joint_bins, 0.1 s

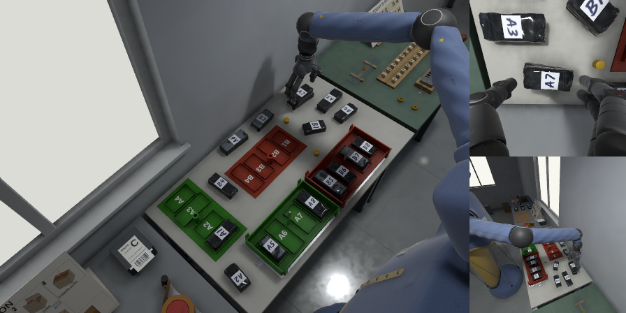R joints 99 41 -123 67 -66 16 24, 915 -506 92, 0 0 -100, -6 100 0, 117, tips 0 -71 177, 15 69 178, -15 70 178. Torso joints 752. Base. Camera 153 425 1402, 44 -31 -84, -64 -76 -6

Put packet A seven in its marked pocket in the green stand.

126 128 128 128 129 127 128 196 128 128 128 128 128 128 128 128 128 128 128 128 128
